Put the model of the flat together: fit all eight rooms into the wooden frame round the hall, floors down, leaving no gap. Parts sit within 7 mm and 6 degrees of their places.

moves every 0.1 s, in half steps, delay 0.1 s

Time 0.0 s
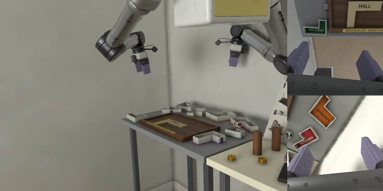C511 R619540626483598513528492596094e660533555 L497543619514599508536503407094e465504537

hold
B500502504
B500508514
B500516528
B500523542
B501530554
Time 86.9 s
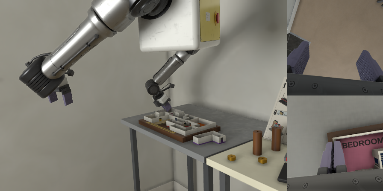C511 R531603644550581531552501415002e563507617 L406560538507599515580503440094e423522452

R500508500
R500506498
R498504498
hold
hold
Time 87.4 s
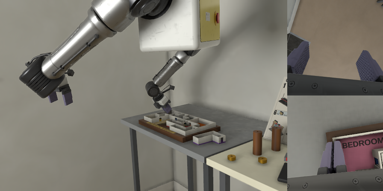C511 R531606644550581531553500415002e562509616 L406560538507599515580503440094e423522452

R500500500500500500520
R500502500
hold
hold
hold
hold
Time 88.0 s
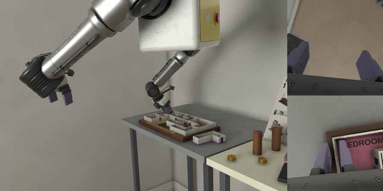C511 R530606644550581531553500415022e562509616 L406560538507599515580503440094e423522452

hold
R500494500
R500486500
R502472498
R504458492
R512450474
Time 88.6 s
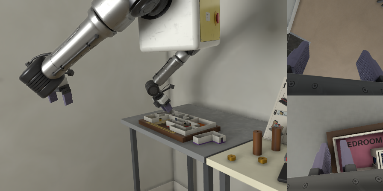C511 R531603644550581531553500415022e563507617 L406560538507599515580503440094e423522452

R520450448
R530460424
R534474410498502502500
R538484404498504502500
R540492402
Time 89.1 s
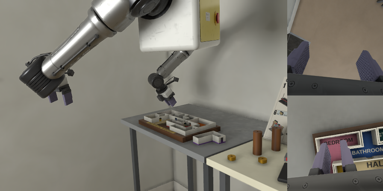C511 R536592629549582531552501415022e573497618 L406560538507599515580503440094e423522452

R538498400498504502500
R538500400
R538500400498504502500
R538502400e502512496
R538502402498504502500
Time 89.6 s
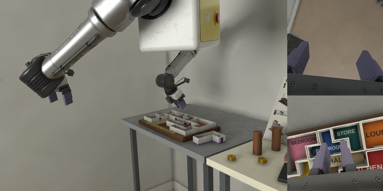C511 R547590602548583528550501413022e578497617 L406560538507599515580503440094e423522452

R536502404
R540502400498504500500
R538500400498504502500
R538502402
R538504402498502502500
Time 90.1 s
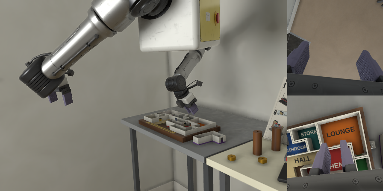C511 R557591575548584526547501412022e578504614 L406560538507599514580503440094e423522452

R536512404
R534518412498502500500
R528528428
R520536450
R510534470
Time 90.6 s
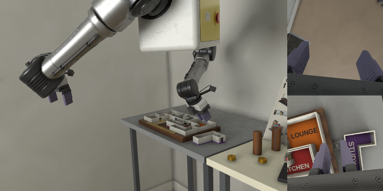C511 R566593553547585524546500411022e579520606 L406560538507599514580503440094e423522452

R504526488
R502514498
R500506500
hold
hold
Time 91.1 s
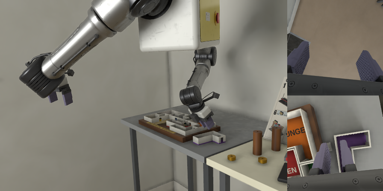C511 R568600548547585524546500411022e578525602 L406560538507599515580503440094e423522452

hold
R500506502500502500500
R500516500
R500528500
R500536500
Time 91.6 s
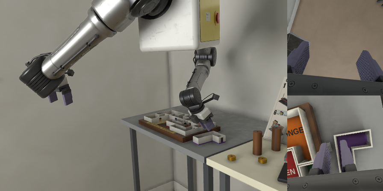C511 R568603548548585524545500411022e578525602 L406560538507599515580503440094e423522452

R498532500
R498522500
R500510500
hold
R500500500
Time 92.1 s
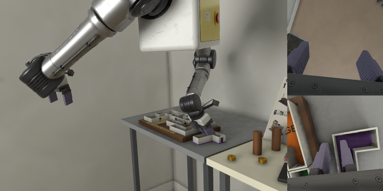C511 R568609548548585524545500411022e577528600 L406560538507599515580503440094e423522452

hold
R500500500500500502478
hold
hold
hold
hold
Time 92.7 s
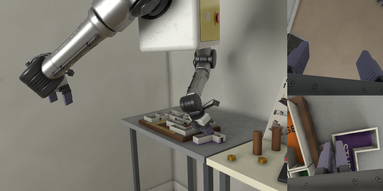C511 R568609548547585524545500411004e577528600 L406560538507599515580503440094e423522452

hold
R500498500
R500492500
R498482500
R496464504
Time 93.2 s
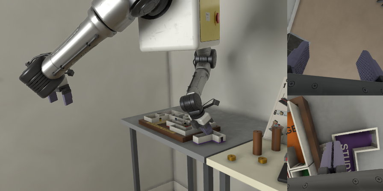C511 R568608547547585524545500411002e577528600 L406560538507599515580503440094e423522452

R490448510500498498500
R470440526500482498500e486474526
R450442542500466500500e474474528
R436452554500450500500
R432466558500440500500
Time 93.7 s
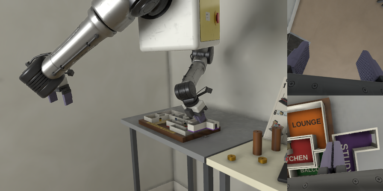C511 R561595553544585529556500417002e575522605 L406560538507599515580503440094e423522452

R432478556500436500500
R434486552502436500500
R436492550502436500500
R438494550500436500500
R440494548500436500500
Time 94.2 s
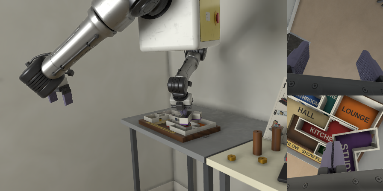C511 R543589567520585549592500462002e568517611 L406560538507599514580503440094e423522452

R438496546500436500500
R434498546500436500500
R432500550500436500500
R432504550500440500500e496458520
R432508550500444500500e494460518
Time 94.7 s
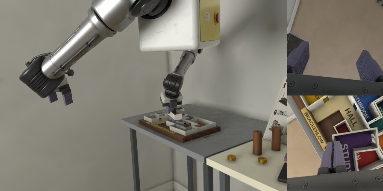C511 R526589580489585552598500520002e567507616 L406560538507599515580503440094e423522452

R442516542500456500500
R456524532500470500500
R474524518498486500500
R490518508
R498510502500500500500
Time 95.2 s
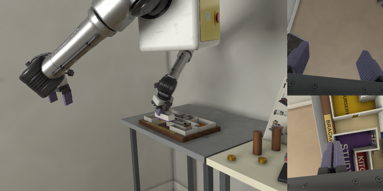C511 R512594590472585545585500552002e565502619 L406560538507599515580503440094e423522452

hold
hold
hold
R502508500
R502516500
R500520500
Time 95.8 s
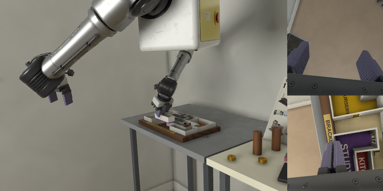C511 R512596591472585545585500552002e564503618 L406560538507599515580503440094e423522452

R500522500
R504526502
R506526500
R504522498
R500518496
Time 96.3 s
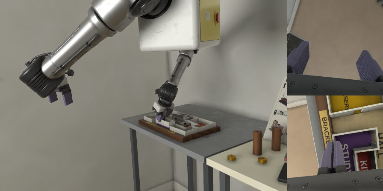C511 R513602591472585545585500552002e562507617 L406560538507599515580503440094e423522452

R500514498
R500510500
R500508502
R502508502500500502500
hold
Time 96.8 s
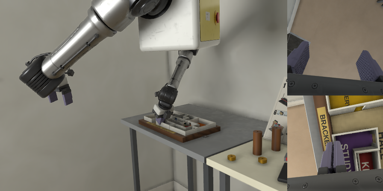C511 R513605590473585546585499552002e561509616 L406560538507599515580503440094e423522452

R500506500
hold
hold
hold
R502500500
R502496500
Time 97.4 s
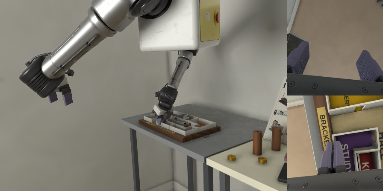C511 R513605590473585546585498552002e561510616 L406560538507599515580503440094e423522452

R502486500
R500480500
R498480502
R498488500
R500494500
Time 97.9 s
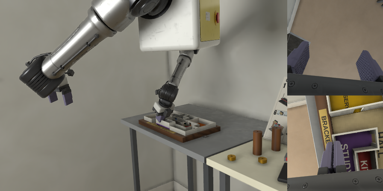C511 R513602590472585545585500552002e563507617 L406560538507599515580503440094e423522452

hold
hold
hold
R500500502500498500500
R500502502498498498500
R500504502
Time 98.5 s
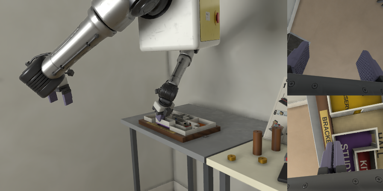C511 R513601591472585545585500553002e563507617 L406560538507599515580503440094e423522452

R500506500
R498512498
R498516496
R500514498
R500510498
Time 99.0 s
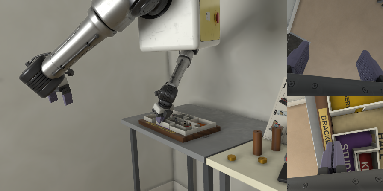C511 R513604590472585544585500553002e562508617 L406560538507599515580503440094e423522452

R500508500
R502506500
R502504500
hold
hold
R500500502500500500525
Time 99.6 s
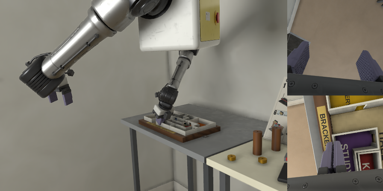C511 R513606590472585544585500553002e562509616 L406560538507599515580503440094e423522452

hold
hold
hold
hold
hold
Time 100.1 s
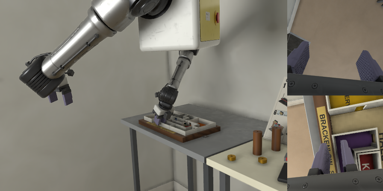C511 R513606591472585544585500553027e562509616 L406560538507599515580503440094e423522452

R500496500
R500490498
R500478500
R500462500
R502446498
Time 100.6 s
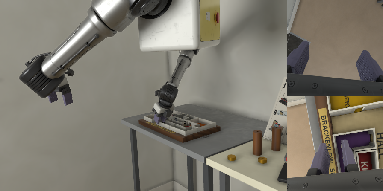C511 R513602590472585544585500553027e562508617 L406560538507599515580503440094e423522452

R504430494e518458514
R508422486502500502500
R514424476504500502500
R520442468506502504500
R522466464506502504500
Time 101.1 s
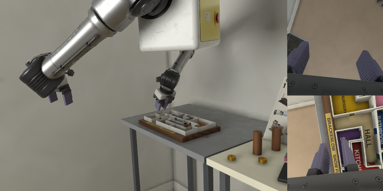C511 R516584586471584546585500553027e568498619 L406560538507599515580503440094e423522452

R520486466506500504500
R514496474504500502500
R508502486
hold
hold
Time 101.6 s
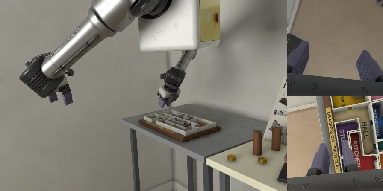C511 R519581580470582549585500553027e569501618 L406560538507599515580503440094e423522452

hold
hold
hold
hold
hold
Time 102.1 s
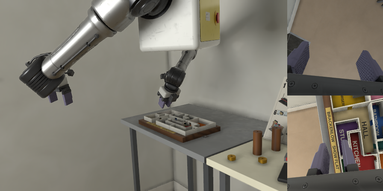C511 R519581580470582549585500553027e569501618 L406560538507599515580503440094e423522452

hold
hold
hold
hold
hold
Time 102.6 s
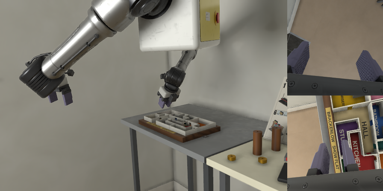C511 R519581580470582549585500553027e569501618 L406560538507599515580503440094e423522452

done
